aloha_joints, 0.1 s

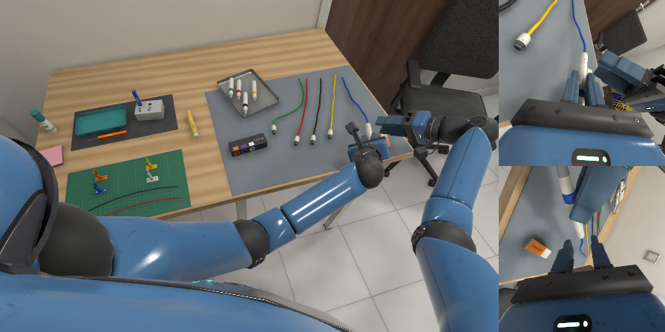R joints 15 41 60 56 -89 -8, 718 -195 89, 33 77 -55, -13 61 78, 35. L joints -42 29 74 -38 -52 -98, 665 -166 71, 87 -14 -47, 17 -81 56, 17. Torso joints 640. Camera 96 22 690, 50 17 -85, 32 -95 0
[-0.733, 0.501, 1.290, -0.667, -0.900, -1.707, 0.18, 0.261, 0.708, 1.044, 0.977, -1.548, -0.135, 0.37, 0.640]

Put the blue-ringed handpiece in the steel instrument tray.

[-0.732, 0.501, 1.290, -0.668, -0.900, -1.707, 0.00, 0.260, 0.708, 1.041, 0.977, -1.546, -0.135, 0.37, 0.640]
